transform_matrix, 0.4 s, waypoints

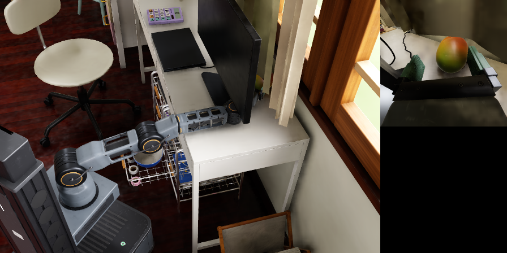R 717 -435 814, 100 2 5, 3 -100 -1, 94. Camera -553 -879 1911, 60 35 -71, 50 -86 0
matrix: -0.053 0.025 0.998 0.717 -0.008 -1.000 0.025 -0.435 0.999 -0.006 0.053 0.814; gripper: 0.094

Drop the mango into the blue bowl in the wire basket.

matrix: -0.050 -0.170 0.984 0.737 0.000 -0.985 -0.170 -0.446 0.999 -0.009 0.049 0.814
